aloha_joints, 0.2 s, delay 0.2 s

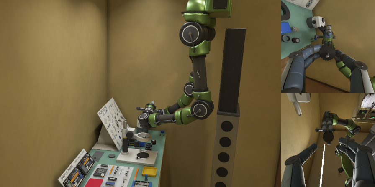R joints 23 1 49 112 -97 146, 374 -119 1040, -17 92 34, -98 -13 -15, 55, tips 0 -37 146, 12 36 147, -12 36 146. L joints -8 -17 91 112 -85 62, 359 -44 1067, 17 -93 -34, -10 -36 93, 33, tips 0 25 144, 12 -25 146, -12 -25 147. Torso joints 832. Base. Camera -105 1579 1591, 31 -92 -23, -95 -32 3
[-0.132, -0.292, 1.595, 1.960, -1.475, 1.083, 0.26, 0.000, 0.025, 0.144, 0.012, -0.025, 0.146, -0.012, -0.025, 0.147, 0.407, 0.021, 0.859, 1.953, -1.688, 2.556, 0.44, 0.000, -0.037, 0.146, 0.012, 0.036, 0.147, -0.012, 0.036, 0.146, 0.832, 0.000, 0.000, 0.000]

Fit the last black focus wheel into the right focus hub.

[-0.132, -0.292, 1.594, 1.960, -1.475, 1.082, 0.14, 0.000, 0.005, 0.137, 0.012, -0.008, 0.140, -0.012, -0.007, 0.141, 0.370, -0.036, 0.968, 1.962, -1.629, 2.577, 0.44, 0.000, -0.036, 0.146, 0.012, 0.036, 0.147, -0.012, 0.036, 0.146, 0.832, 0.000, 0.000, 0.000]
